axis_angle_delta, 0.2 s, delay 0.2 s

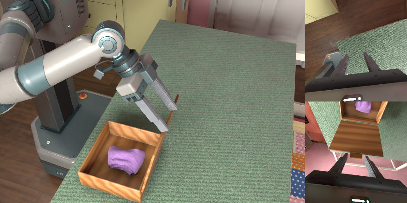R 706 -486 306, 57 1 -82, -2 100 0, 68. L 473 360 143, 0 0 -100, 99 -12 0, 60. Base. Camera 868 -1028 945, -25 65 -72, 94 35 0

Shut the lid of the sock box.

right position: 0.0 0.0 -0.3; rotation: 0.55 -0.56 0.62 0.1; gripper: 4.2
left position: 0.0 0.0 0.0
base: 0.0 0.0 0.0
